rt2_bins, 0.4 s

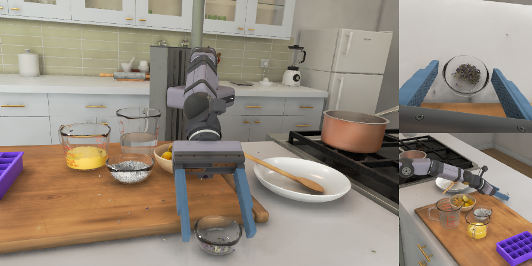R 475 -707 30, 52 -66 -54, -79 -62 0, 92. Camera 630 -1089 303, -44 85 -27, 88 48 6

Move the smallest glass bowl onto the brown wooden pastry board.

0 128 128 128 128 128 128 88
